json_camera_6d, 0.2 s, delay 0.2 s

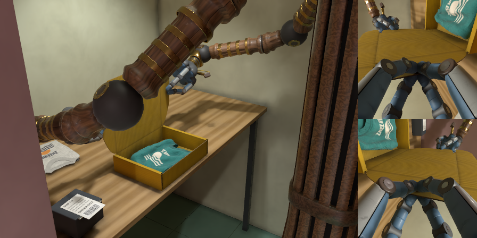R -47 -125 1658, -56 62 -55, -70 -71 -7, 3, tips 0 -12 177, 11 -1 177, -1 11 177, -12 0 177. L -268 13 1378, 54 -7 84, 47 85 -23, 3, tips 0 11 178, 11 0 177, -1 -12 178, -11 -1 178. Base. Camera 829, -1 -90 -43
{"right": {"position": [-0.047, -0.125, 1.658], "rotation": [0.436, -0.349, -0.830, -0.704, -0.706, -0.073], "gripper": 0.003, "thumb": [0.000, -0.012, 0.177], "index": [0.011, -0.001, 0.177], "middle": [-0.001, 0.011, 0.177], "ring": [-0.012, 0.000, 0.177]}, "left": {"position": [-0.268, 0.013, 1.378], "rotation": [0.700, -0.521, -0.488, 0.473, 0.850, -0.231], "gripper": 0.003, "thumb": [0.000, 0.011, 0.178], "index": [0.011, 0.000, 0.177], "middle": [-0.001, -0.012, 0.178], "ring": [-0.011, -0.001, 0.178]}, "base": [0.000, 0.000, 0.000]}

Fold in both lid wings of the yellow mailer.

{"right": {"position": [-0.052, -0.127, 1.661], "rotation": [0.330, -0.319, -0.889, -0.656, -0.754, 0.027], "gripper": 0.000, "thumb": [0.000, 0.006, 0.167], "index": [-0.013, 0.002, 0.161], "middle": [0.000, -0.014, 0.160], "ring": [0.014, -0.003, 0.159]}, "left": {"position": [-0.273, 0.010, 1.381], "rotation": [0.729, -0.568, -0.381, 0.558, 0.816, -0.149], "gripper": 0.000, "thumb": [0.000, -0.008, 0.166], "index": [-0.014, -0.001, 0.160], "middle": [0.001, 0.014, 0.160], "ring": [0.017, 0.002, 0.158]}, "base": [0.000, 0.000, 0.000]}
